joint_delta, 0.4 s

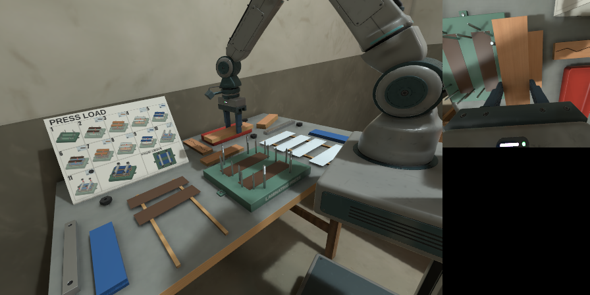R joints 5 31 12 109 -9 41 -66, 538 37 138, 0 0 -100, 98 -21 0, 54. Torso joints 586. Base. Camera 61 612 404, 63 -65 -42, -75 -66 -10

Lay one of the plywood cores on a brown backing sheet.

R467432504645500428555489 B500500500
